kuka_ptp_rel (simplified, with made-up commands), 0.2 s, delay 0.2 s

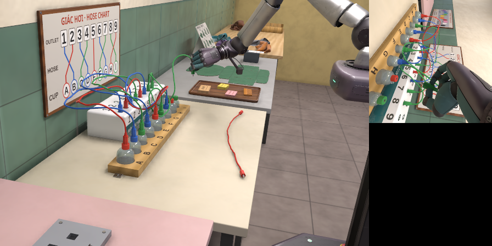R joints 27 62 -7 82 -79 -64 -21, 688 -166 207, 83 -5 -55, 17 97 17, 2, tips 19 34 106, 18 57 108, 7 45 62, -10 43 56, -22 42 50. Torso joints 794. Base. Camera 368 1385 566, 19 -92 -35, -97 -23 6

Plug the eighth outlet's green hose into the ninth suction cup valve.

PTP_REL {A1 0.08, A2 7.36, A3 0.02, A4 -10.00, A5 -0.23, A6 -0.66, A7 -0.98}
GRIP(0.0)
SET_thumb({thumb_x 0.2, thumb_y 5.1, thumb_z -2.9})
SET_index({index_x 1.4, index_y -3.6, index_z -3.0})
